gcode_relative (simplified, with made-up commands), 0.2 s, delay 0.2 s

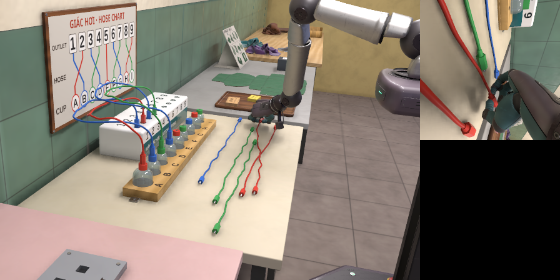R 524 -338 13, -1 -73 -69, 100 0 -1, 0, tips 18 36 105, 19 59 107, 6 43 64, -10 41 58, -21 40 52. Base. Camera 369 1385 566, 19 -92 -35, -97 -23 6

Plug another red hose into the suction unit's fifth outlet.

M100 (thumb) -0.1 -1.7 1.0
M100 (index) -0.3 1.9 1.0
M100 (middle) 0.0 0.5 -1.5
M100 (ring) -0.5 1.0 -0.5
